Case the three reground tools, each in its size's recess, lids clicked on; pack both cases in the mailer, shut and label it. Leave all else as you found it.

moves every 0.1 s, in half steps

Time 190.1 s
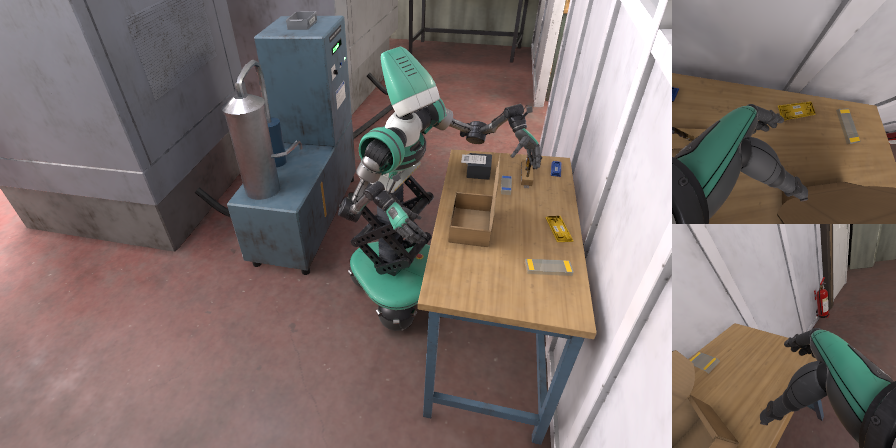C539 R557779583579561498500497400096t515488623i521606624m504606625r487607622l472604602e490813660 L677768664460558429411458515096t515512623i521394624m504394625r487393622l472396602e652785764

hold
R500494500e508500498 L500494500
R498484501e514494497 L498482501e495488496
R498470501e513480500 L498468501e490476494
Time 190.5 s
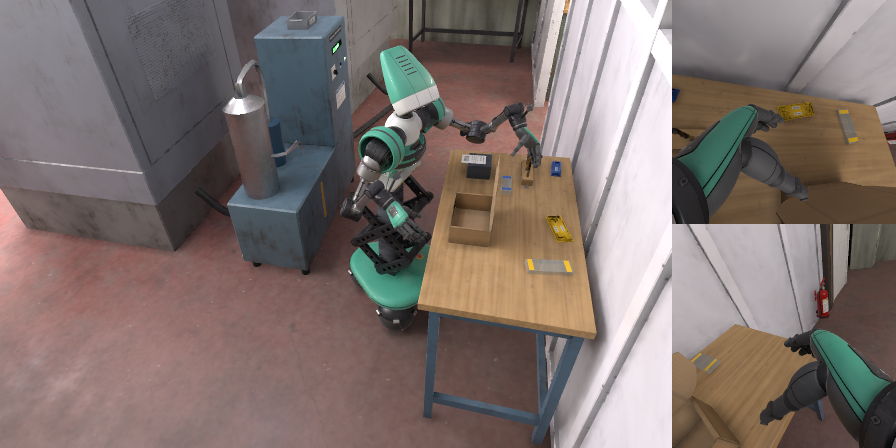C539 R557778583579561498500497400096t515488623i521606624m504606625r487607622l472604602e491812660 L677766664460558429411458515096t515512623i521394624m504394625r487393622l472396602e652784763

R498460501499500498500e507466501 L498458501499500498500e487464496
R498448501e504458495 L496448502e487456493
R498444501e502456490 L498444501e490452489
R500450500e501456493 L501450502e490452494
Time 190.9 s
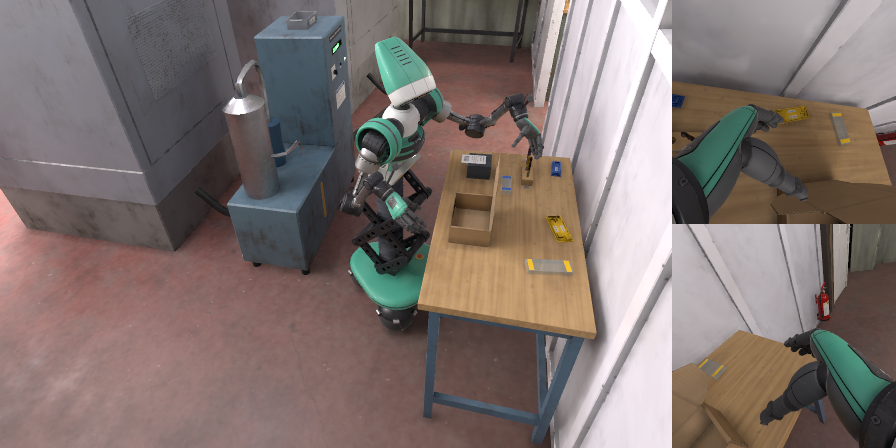C539 R556766584580560498501496400096t515488623i521606624m504606625r487607622l472604602e492804659 L676754665461558428410458515096t515512623i521394624m504394625r487393622l472396602e650775762

R500458500e502458499 L502458499e490456498
R500460500e503460501 L500460500e490458498
R501458502e502458499 L500458500e489458497
R500458500e502458499 L500458500e489458497
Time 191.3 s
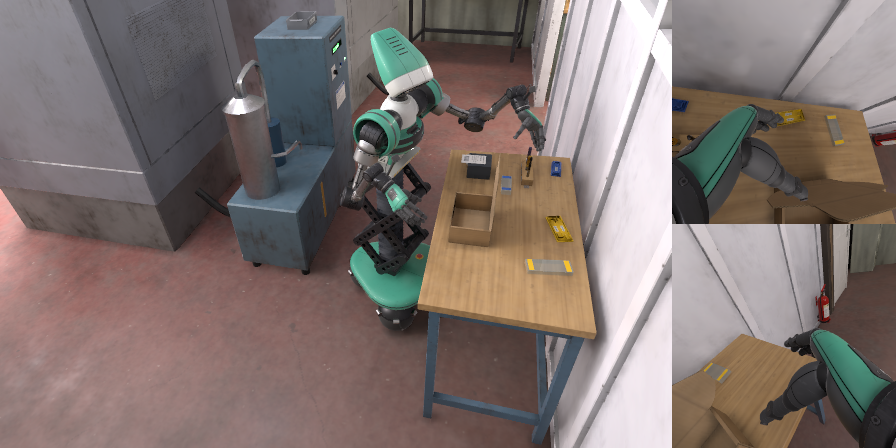C539 R557758584580560498501496400096t515488623i521606624m504606625r487607622l472604602e493796658 L676746665461558428410458515096t515512623i521394624m504394625r487393622l472396602e648766761

R500458500e502458499 L500460500e490458498
R500460500e503458501 L500462500e490458498
R502462499e502458504 L500464500e490458498
R502460499501500502500e503458501 L502460499e491458496
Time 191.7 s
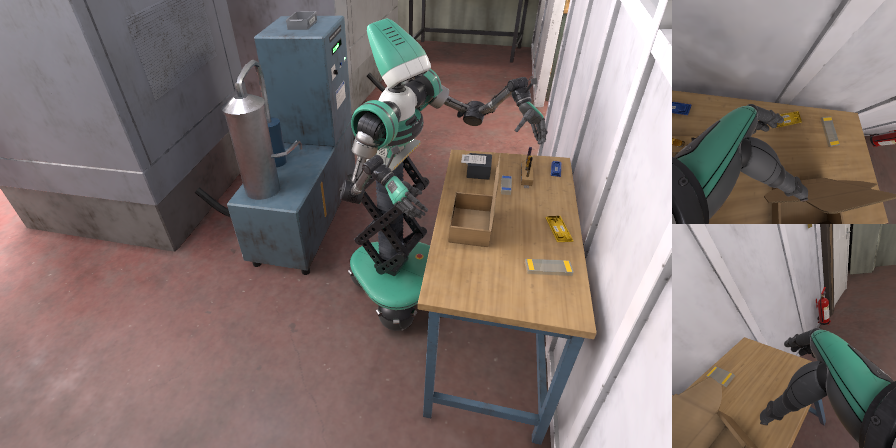C539 R557749583580560498501497400096t515488623i521606624m504606625r487607622l472604602e493787658 L676737665461558429410458515096t515512623i521394624m504394625r487393622l472396602e646757760

R500460500e505458502 L502460499501500502500e491458496
R500460500e505458504 L500462500e491460496
R500468500e505460511 L500468500e487464497
R500480500e505470513 L500480500e487476497
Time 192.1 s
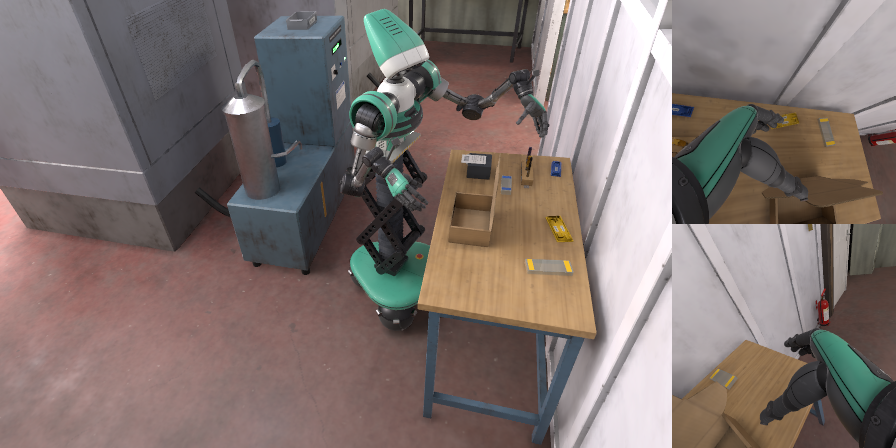C539 R557741583579561499501497400096t515488623i521606624m504606625r487607622l472604602e494778659 L677729664460558429411458515096t515512623i521394624m504394625r487393622l472396602e644748759

R500492500e506486508 Le491492496
hold
L502500499
hold
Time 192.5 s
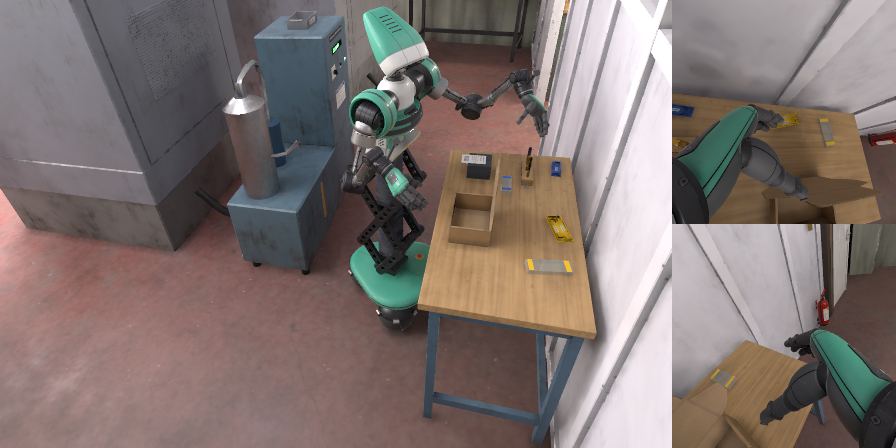C539 R557741583579561499501497400096t515488623i521606624m504606625r487607622l472604602e495776660 L677729664460558429411457515096t515512623i521394624m504394625r487393622l472396602e642748759

hold
hold
Li499500500m500507500r500502500
Li497500500m500533494r500520501l501508504
Li495500500m501555473r501552487l503537506
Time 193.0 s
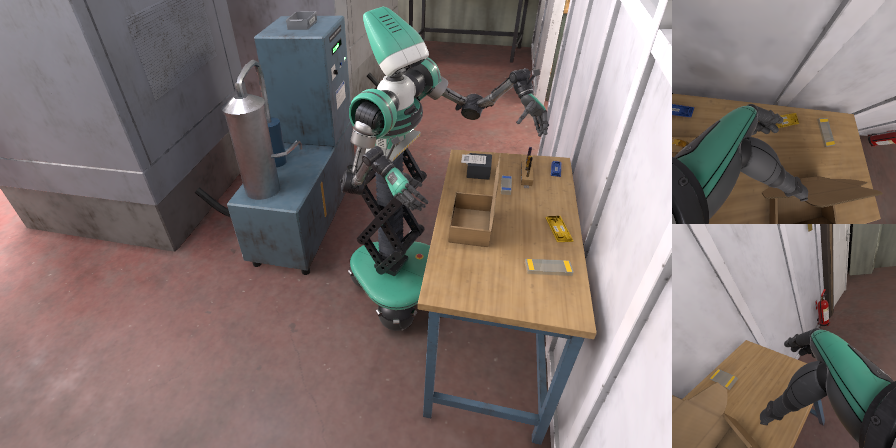C539 R557741583579561499501497400096t515488623i521606624m504606625r487607622l472604602e495776660 L677729664460558429411458515092t515512623i519394624m504416623r487406623l472400605e643747759

Li495500500m502551457r502563458l507561486
Lm502528460r502543447l506554460
Lm501509478r502515460l505527455
Lm500502492r501501486l501504473
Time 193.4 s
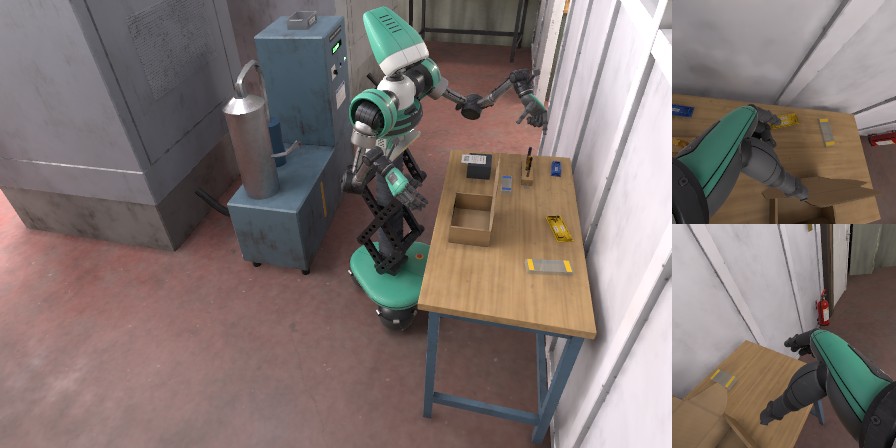C539 R557741583579561499501497400096t515488623i521606624m504606625r487607622l472604602e495776660 L677729664460558429411458515072t515512623i515395624m506456579r490460570l479462567e643747759

Lm500501495r500500498l500500491
Lr500500498
Ll500500498
hold
Lr500500498l500500498
Ll500500498
hold
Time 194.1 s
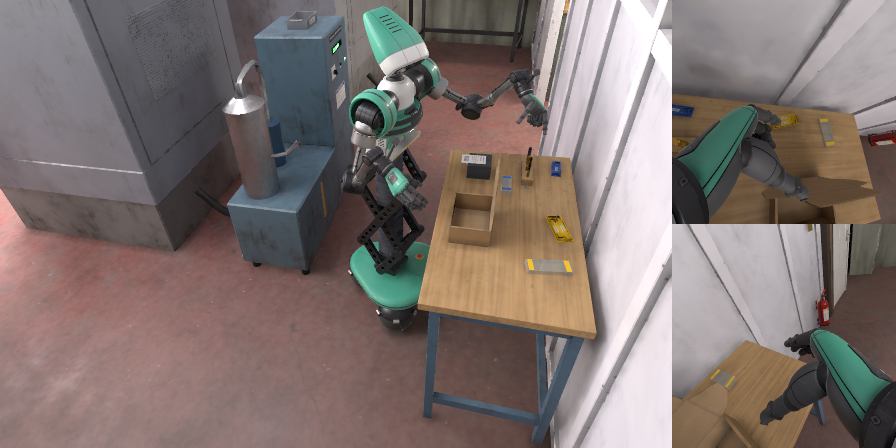C539 R557741583579561499501497400096t515488623i521606624m504606625r487607622l472604602e495776660 L677729664460558429411458515071t515512623i515395624m506457575r490460566l478461560e643747759

hold
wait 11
L498510523502492499500t500496501i500509502
L499526547503486496500t500491502i500515502
L496550567504478495500t500489501i500516501
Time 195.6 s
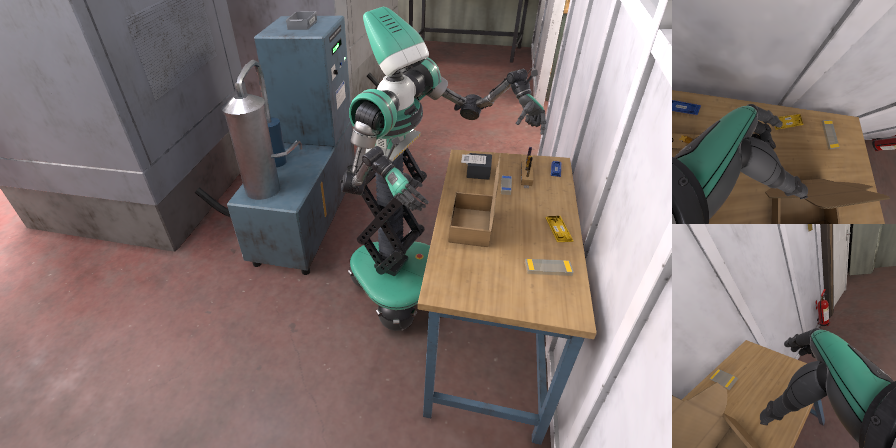C539 R557741583579561499501497400096t515488623i521606624m504606625r487607622l472604602e495776660 L677732669465559427410459510063t515508624i515403626m506457575r490460566l478461560e641750763

L493568575506474495500t500487500i500512500
L493580578506470495500t500490500i500511500
L493586575508468494500t500489500i500512500
L494588572508466494500t500488500i500512500
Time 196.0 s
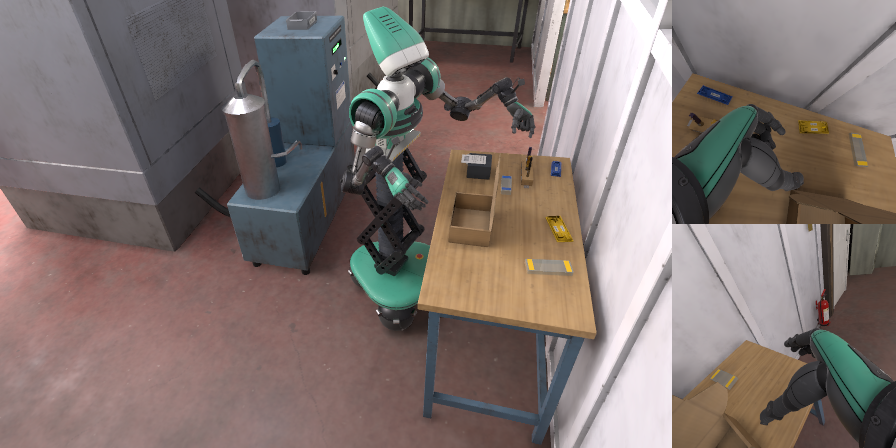C539 R557741584579561499501497400096t515488623i521606624m504606625r487607622l472604602e495776660 L676748685484563424408462488041t515494625i515419626m506457575r490460566l478461560e632759781

L494588568508464494500t500489500i500505500
L497586564510464493500t500490500i500505500
L500584561510464493500t500502500i500502500
L503578555509462491500t500491499i501514498m500500498r500499499l500500499e453514540
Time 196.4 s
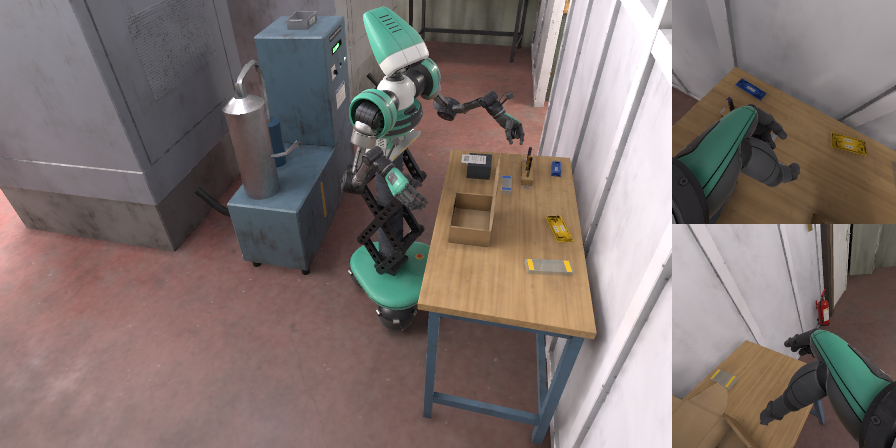C539 R557741583579561499501497400096t515488623i521606624m504606625r487607622l472604602e495776660 L676766699506568427413469463026t515483625i515426626m506457575r490460566l478461560e620765794

L505574549509462491500t500499500i500502500m500499500r500499500l501500500e458512528
L507568544510462493500t500495500e463516512
L509564540508462494500m500500501r500500501e469518500
L511560535507462492500t500498500e475518490
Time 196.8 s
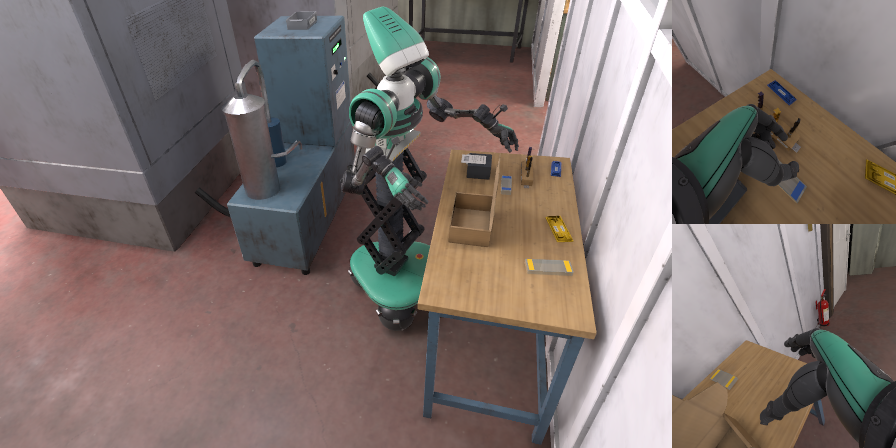C539 R557741583579561499501497400096t515488623i521606624m504606625r487607622l472604602e495776660 L679781709529571436425476439022t515480625i516429626m506456574r490460566l479461560e612768798

L513556529509460491500e481520480
L515550526510460493500
L516546523508462494500
L518540518507462492500
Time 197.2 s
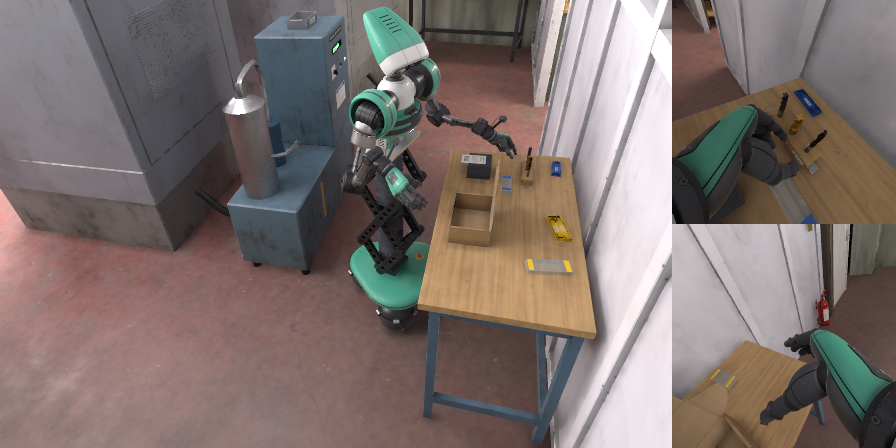C539 R557741583579561499501497400096t515488623i521606624m504606625r487607622l472604602e495776660 L683792716549572452444484419021t515479625i515429626m506457574r490460566l479461560e608772792

L521538514509462491500
L523534511510462493500
L524530508508462494500
L527524504507462492500
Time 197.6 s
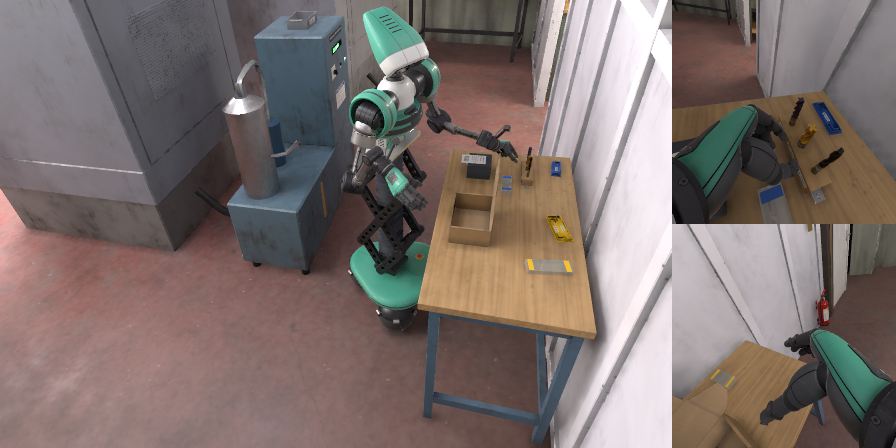C539 R557741583579561498501497400096t515488623i521606624m504606625r487607622l472604602e495776660 L688799719564571472468492406021t515479625i515429626m506457574r490460566l479461560e608775781

L529522503507462492500e499510424
L530518501508464494500e495508415
L526516498508466494500
L517508498504480495500
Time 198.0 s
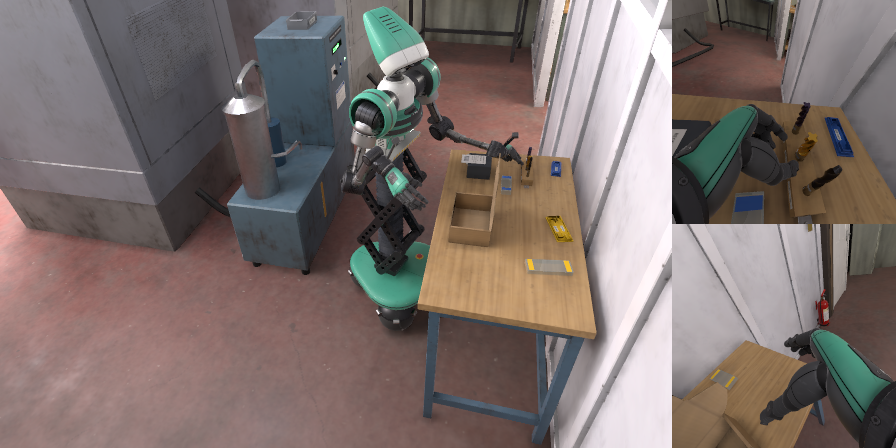C539 R557741583579561498501497400096t515488623i521606624m504606625r487607622l472604602e495776660 L694803720572569492490498401021t515479625i515429626m506457574r490460566l479461560e609776765

hold
L501500502500498500500
hold
hold
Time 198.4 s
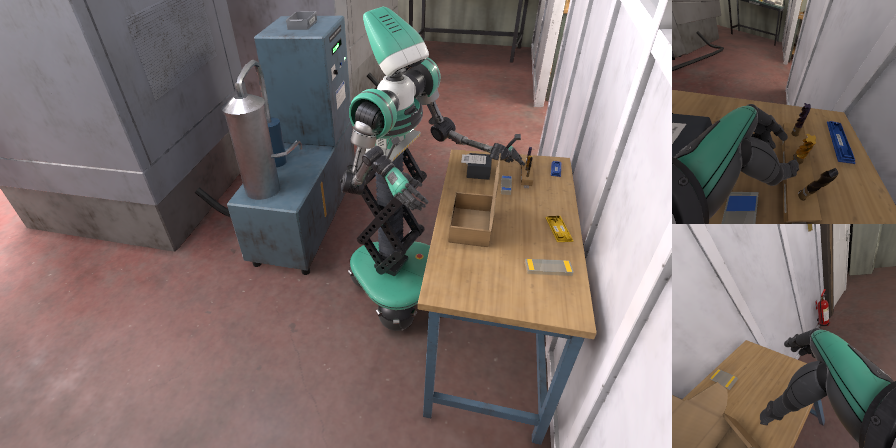C539 R557740584579561498501497400096t515488623i521606624m504606625r487607622l472604602e495776660 L695804720573568498497500400021t515479625i515429626m506457574r490460566l479461560e609776763

L512510501500502500500t500499500i500501500
L523522502
L529526503500502500500
L528526502
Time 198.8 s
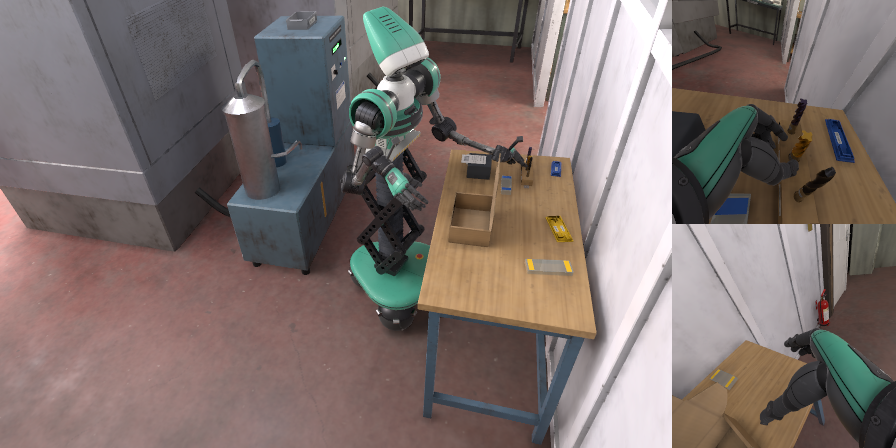C539 R557741583579561499501497400096t515488623i521606624m504606625r487607622l472604602e495776660 L699807720573568497496500400020t515478625i516429626m506457574r490460566l479461560e611775762

L527522500
L521520498
L513510498
L504504500
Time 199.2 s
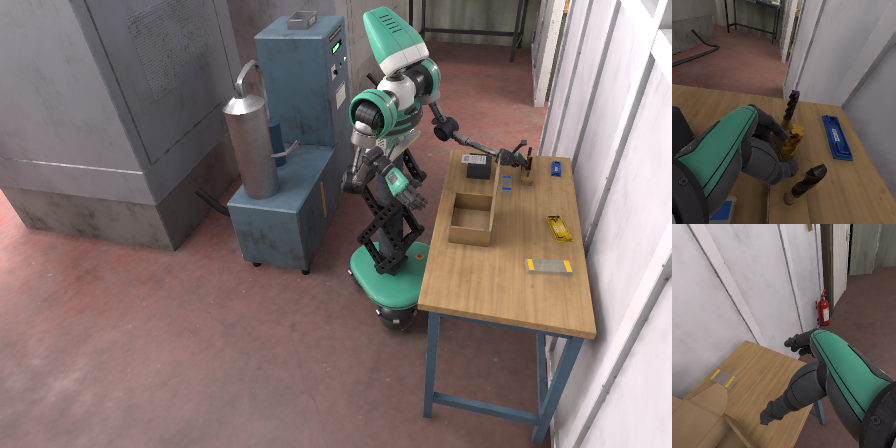C539 R557741583579561499501497400096t515488623i521606624m504606625r487607622l472604602e495776660 L703811720573568497496500400019t515478625i516429626m506457574r490460566l479461560e613774759

hold
hold
Lt499497500i499503500
Lt500495500i500505500
Lt500495500i500506500
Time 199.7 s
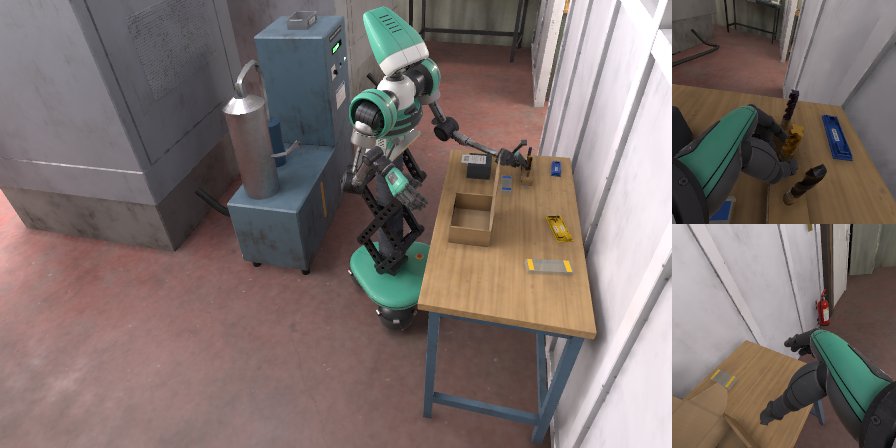C539 R557741583579561499501497400096t515488623i521606624m504606625r487607622l472604602e495776660 L704812720573568497495500400016t515475625i515432626m506457574r490460566l479461560e613774759

Lt500495500i500506500
Lt500495500i500506500
Lt500495500i500506500
Lt500495500i501506500
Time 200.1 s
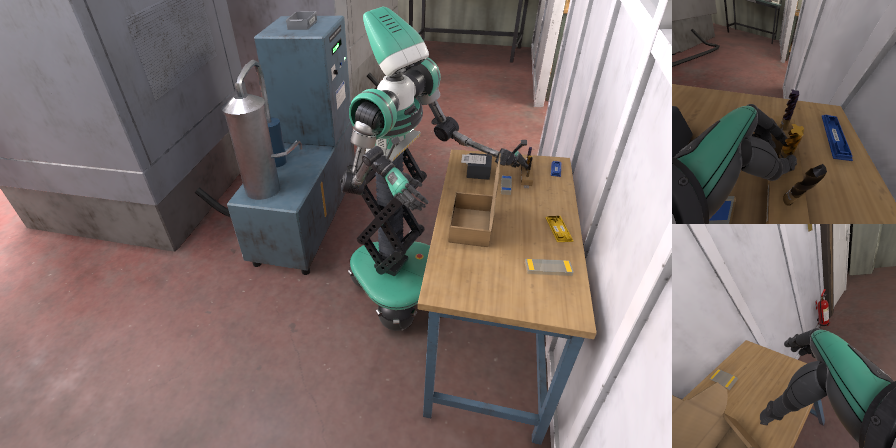C539 R557741583579561499501497400096t515488623i521606624m504606625r487607622l472604602e495776660 L704812720573568497495500400008t515470625i515438626m506457574r490460566l479461560e613774759

Lt500497499i501505499
Lt501490497i502510496m500500498r500500498l500499498
Lt501484494i502516493m500500497r500500497l500500497
Lt501482494i502517493m500500497
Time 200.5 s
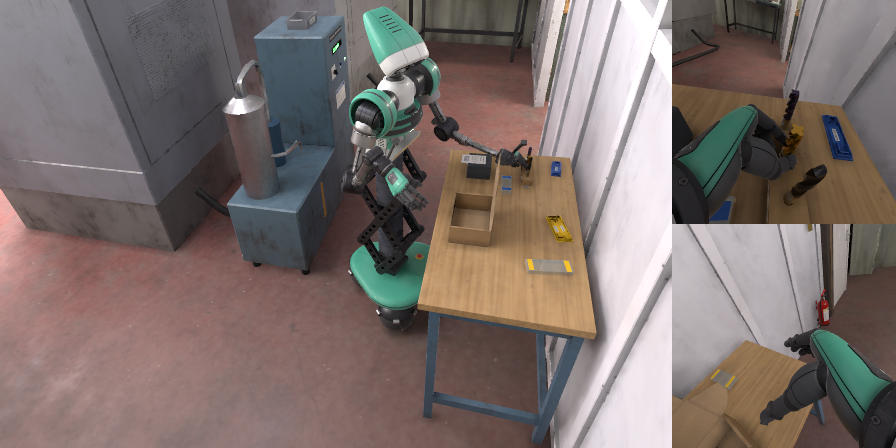C539 R557741583579561499501497400096t515488623i521606624m504606625r487607622l472604602e495776660 L704812720573568497495500400005t515469624i516440625m506457572r490460564l479461558e613774759

Li503517494m500500497r500500497l501500497
Lm500500497r500500497
Lm500500497l501499498
Lt502483495m500500497r500500497l500500498
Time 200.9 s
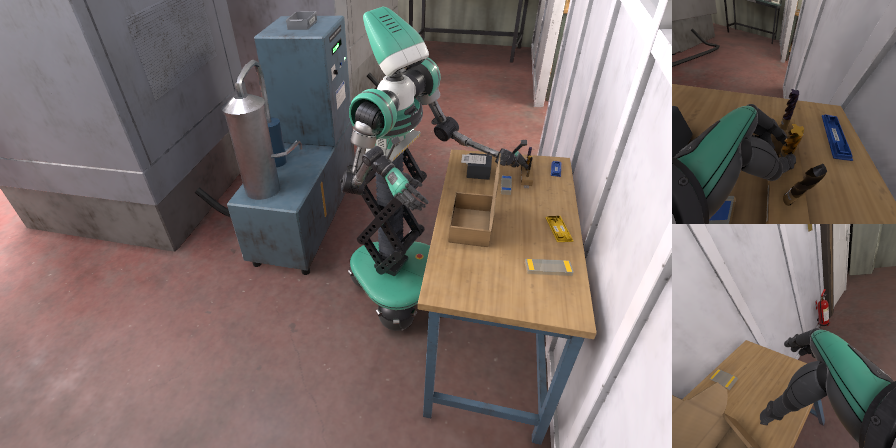C539 R557741583579561499501497400096t515488623i521606624m504606625r487607622l472604602e495776660 L704812720573568497495500400005t515469624i517440626m506456569r490460561l479460555e613774759

L498496501
L498480501m500500497r500499497l500500498
L500464500
L500454500m500500497l500499498
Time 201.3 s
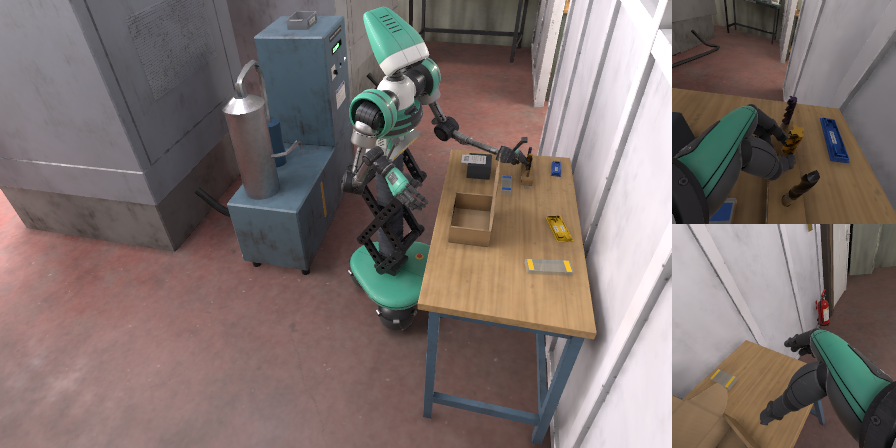C539 R557741583579561499501497400096t515488623i521606624m504606625r487607622l472604602e495776660 L704807720573568496495500400005t515468624i517440626m506456566r491459558l479460553e613774760

L500450500t503483495m500500497r499499498
L500448500
L498446501502502499500
L490450507510510502500t504483494m500499499r500498499l500499499e508498525
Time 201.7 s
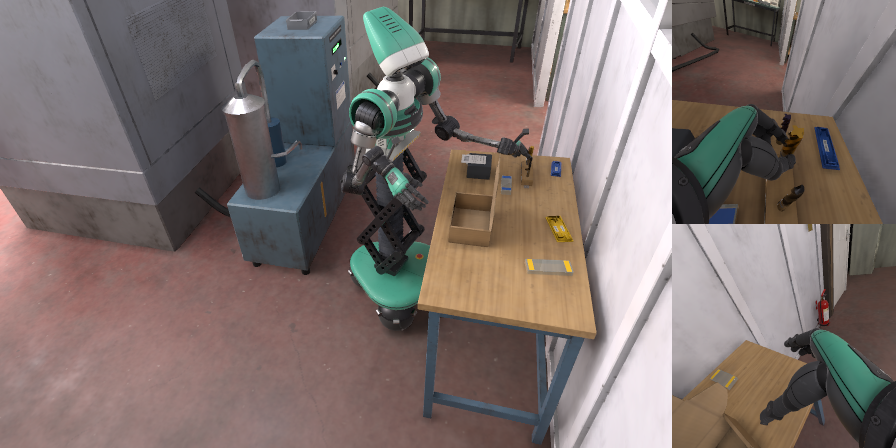C539 R557741583579561499501497400096t515488623i521606624m504606625r487607622l472604602e495776660 L704798720573568496495500400005t514468624i517440626m506456563r490458556l479459552e614774761

L485452514515520503500
L480458519521526505500
L480460519522528504500
L483460520525530505500
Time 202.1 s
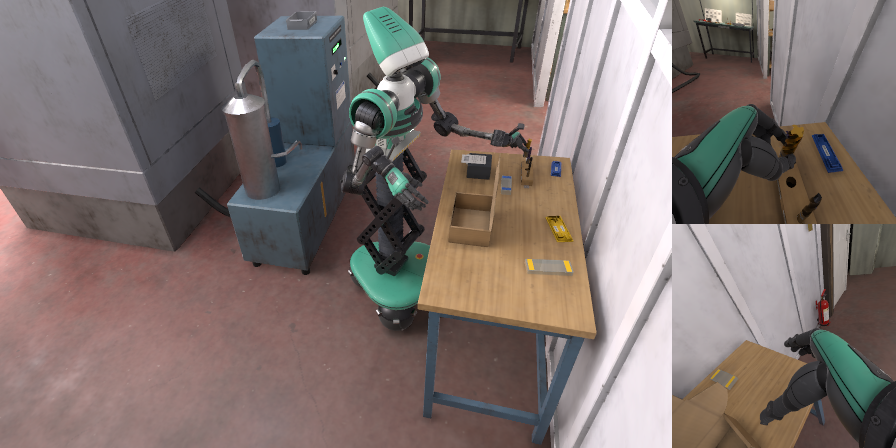C539 R557741583579561499501497400096t515488623i521606624m504606625r487607622l472604602e495776660 L699788724569572493475515404006t515468624i517440626m506455562r490457556l478459551e614774771

L488456520525530505500
L493452522523530506500
L496448522522528504500e517478559
L501444524522528504500
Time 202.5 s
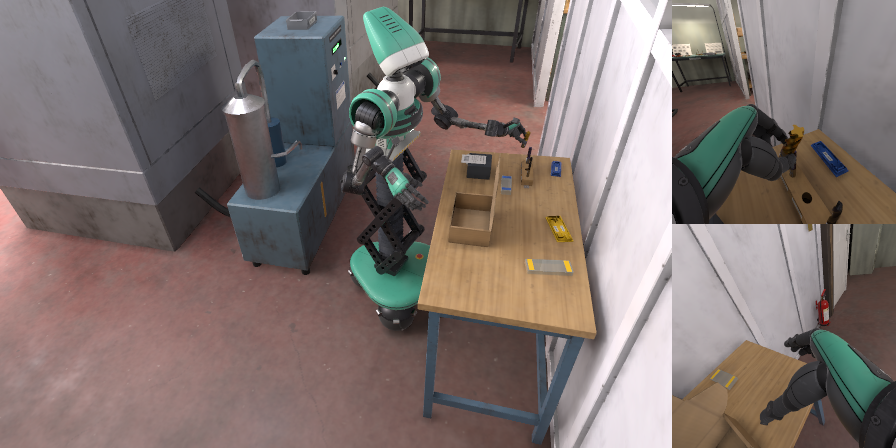C539 R557741583579561499501497400096t515488623i521606624m504606625r487607622l472604602e495776660 L698778729565576491454529416006t515468624i517440626m506455562r490457556l478459551e617771783

L506442524523530506500
L511438526523530506500t505483495
L516434528525528505500
L522432529524528503500e526454552
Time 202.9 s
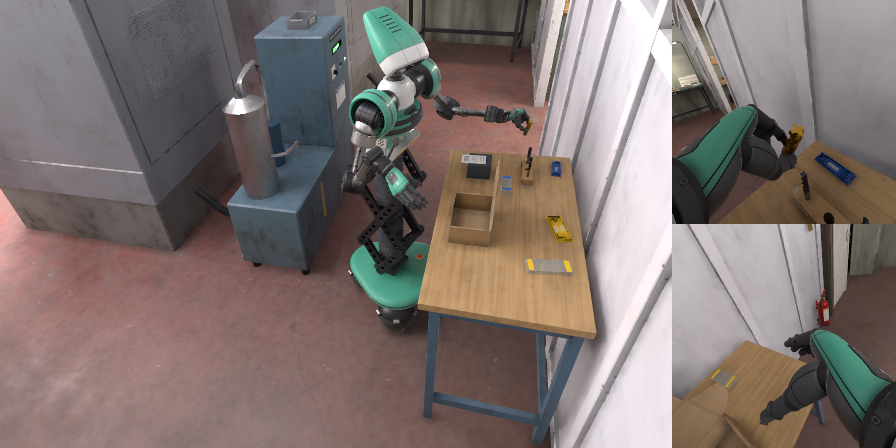C539 R557741583579561499501497400096t515488623i521606624m504606625r487607622l472604602e495776660 L700766734559580492436540434006t517469624i517440626m506455562r490457556l478459551e621764794

L526428529522530504500e527448553
L531424529523530506500e525444550
L536420531523530506500e524442544
L544418534522528504500e524438542
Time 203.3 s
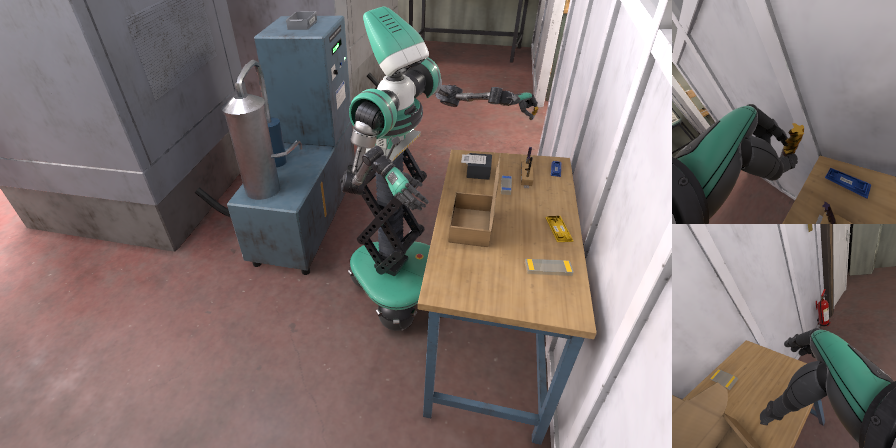C539 R557740583579561499501497400096t515488623i521606624m504606625r487607622l472604602e495776660 L707752740555584493424546455006t517469624i517440626m506455562r490457556l478459551e626752805

L551418534522528504500
L559418537522530504500
L566420541522530504500t501482494i501516494
L574434543522528504500
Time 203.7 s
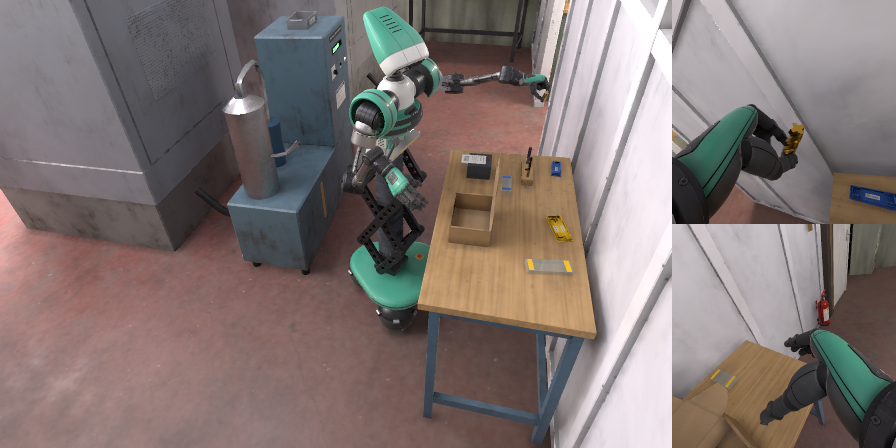C539 R557741583579561499501497400096t515488623i521606624m504606625r487607622l472604602e495776660 L721734749550587497414548483006t518469624i516441625m506455562r490457556l478459551e631739811

L577452546521526505500
L562490538515522503500
L543520527510514502500
L521526514504506500500
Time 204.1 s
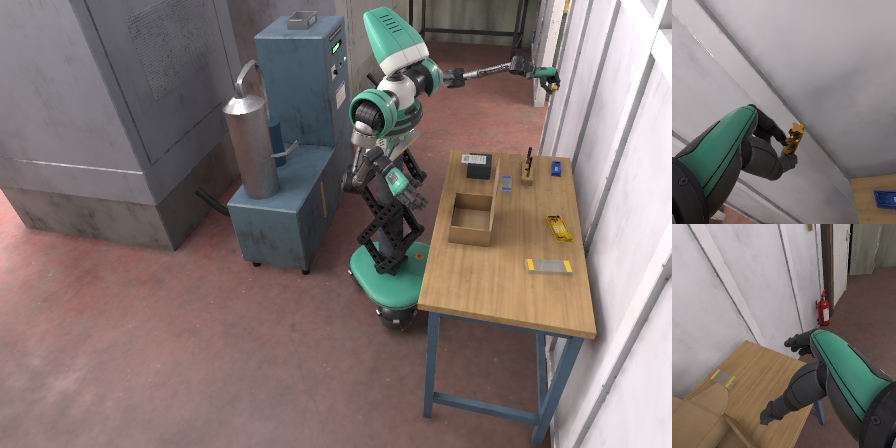C539 R557741583579561499501497400096t515488623i521606624m504606625r487607622l472604602e495776660 L732734756546589500411546500006t517469624i516441625m506455562r490457556l478459551e632733814

hold
hold
hold
hold
R500500500
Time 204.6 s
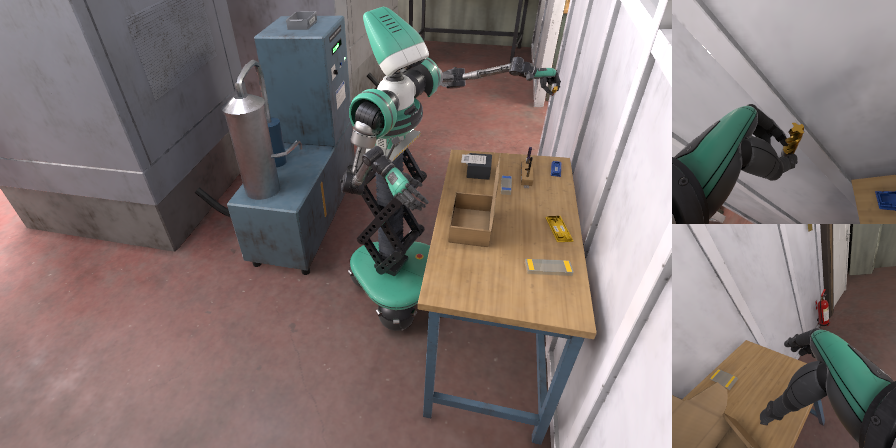C539 R557741583579561499501497400096t515488623i521606624m504606625r487607622l472604602e495776660 L733734756547588500412547501006t517469624i516441625m506455562r490457556l478459551e632733814

R500510500e504510500 L500508500e501520493
R500526500e509528500 L499524498e503552483
R500542500e511544499 L499544498501500502500t500482494e502580474
R499552498e510550502 L502552499e502588472
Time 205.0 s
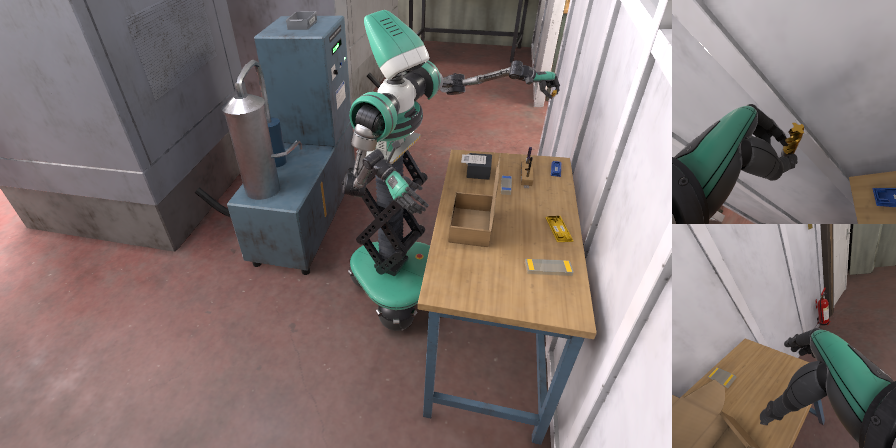C539 R557746584579561499501497400096t515488623i521606624m504606625r487607622l472604602e496781661 L733740756547588500412547501006t517469624i516441625m506455562r490457556l478459551e632743811

R499554498e509550504 L502552499e500586473
R500550500500500500500e508548503 L498546501e500578478
R498542501e508546498 L497540499e503572479
R498536501e508544494 L497536499e503570476
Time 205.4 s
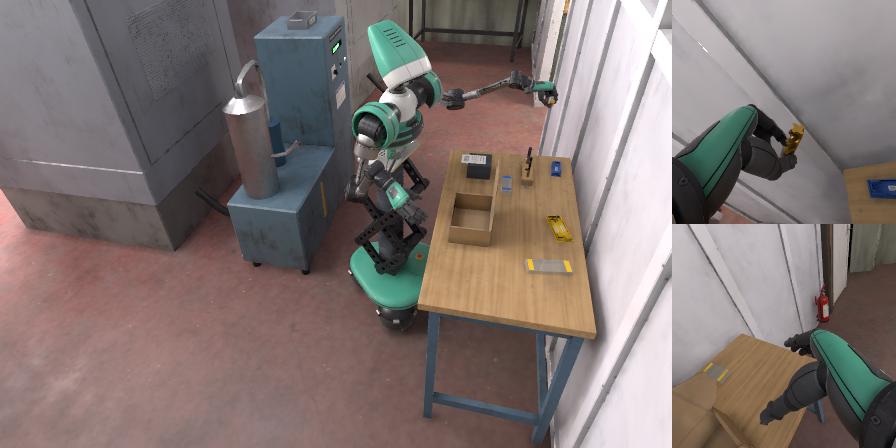C539 R557756583579561499501497400096t515488623i521606624m504606625r487607622l472604602e498792662 L733750756546589500411546501006t516469624i516440625m506455562r490457556l478459551e632760806

R498528501e507542487 L497524499e507566474
Re504528487 L498508501e507550474
Le503526483
hold
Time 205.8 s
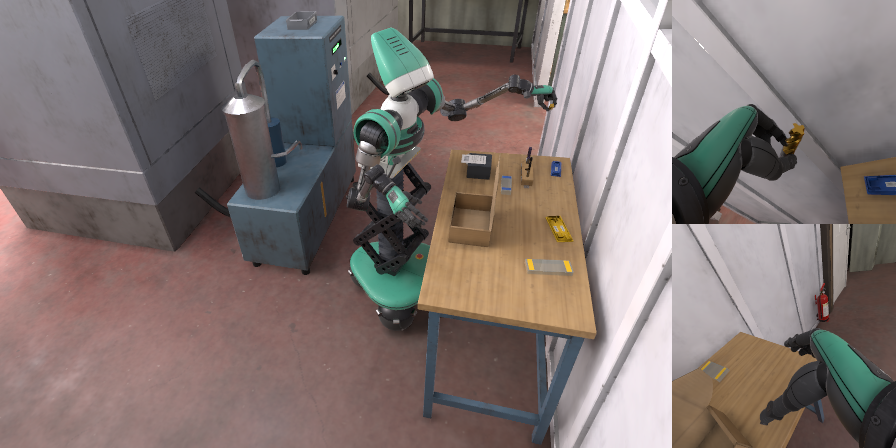C539 R557760583579561498500497400096t515488623i521606624m504606625r487607622l472604602e499798659 L733754756547588500412547501006t516469624i516440625m506455562r490457556l478459551e633770801

hold
hold
L507502478505502502500
L516508456512504505500
